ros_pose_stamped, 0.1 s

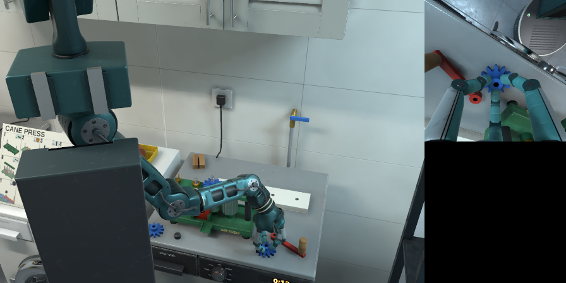R 189 -467 876, 0 0 -100, 47 88 0, 20, tips 0 -17 153, 17 10 153, -16 9 152. Base. Camera -782 -109 1929, 83 -16 -54, -20 -98 -2
pose: {position: {x: 0.1894, y: -0.4670, z: 0.8757}, orientation: {x: -0.243, y: -0.970, z: -0.001, w: 0.001}}
gripper: {position: 0.0202}
thumb: {thumb_x: 0.0000, thumb_y: -0.0169, thumb_z: 0.1526}
index: {index_x: 0.0173, index_y: 0.0100, index_z: 0.1527}
middle: {middle_x: -0.0159, middle_y: 0.0092, middle_z: 0.1522}
base: {forward: 0.0000, left: 0.0000, turn_left: 0.000}

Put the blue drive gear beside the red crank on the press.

pose: {position: {x: 0.1884, y: -0.4674, z: 0.8946}, orientation: {x: -0.239, y: -0.971, z: -0.001, w: 0.001}}
gripper: {position: 0.0047}
thumb: {thumb_x: 0.0000, thumb_y: -0.0029, thumb_z: 0.1456}
index: {index_x: -0.0007, index_y: -0.0010, index_z: 0.1427}
middle: {middle_x: 0.0001, middle_y: 0.0002, middle_z: 0.1432}
base: {forward: 0.0000, left: 0.0000, turn_left: 0.001}
